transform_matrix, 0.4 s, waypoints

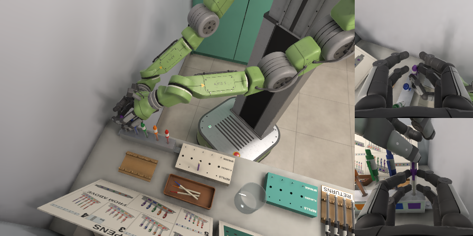R 661 -109 85, 82 58 0, 58 -82 -1, 7, tips 19 -11 146, 18 12 146, -18 11 146, -18 -11 146. L 668 -107 157, 69 -48 -54, -57 -82 0, 20, tips 19 18 147, 18 -18 147, -18 -18 147, -18 18 147. Base. Camera 745 354 833, -29 -42 -86, -80 59 -2
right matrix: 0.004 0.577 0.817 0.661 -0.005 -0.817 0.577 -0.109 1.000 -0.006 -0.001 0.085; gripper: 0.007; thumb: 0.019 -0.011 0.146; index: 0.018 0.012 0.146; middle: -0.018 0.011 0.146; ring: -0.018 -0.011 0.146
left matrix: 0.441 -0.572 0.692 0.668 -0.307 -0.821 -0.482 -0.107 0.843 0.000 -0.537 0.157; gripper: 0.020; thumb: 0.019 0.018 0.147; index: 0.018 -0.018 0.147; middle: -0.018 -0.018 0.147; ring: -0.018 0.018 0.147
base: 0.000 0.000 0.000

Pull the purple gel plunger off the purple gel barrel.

right matrix: 0.006 0.577 0.817 0.659 -0.004 -0.817 0.577 -0.108 1.000 -0.007 -0.002 0.085; gripper: 0.000; thumb: 0.018 0.004 0.139; index: 0.018 -0.009 0.136; middle: -0.018 -0.013 0.134; ring: -0.018 0.011 0.135
left matrix: 0.441 -0.571 0.692 0.668 -0.307 -0.821 -0.482 -0.107 0.843 0.000 -0.538 0.156; gripper: 0.019; index: 0.018 -0.017 0.147
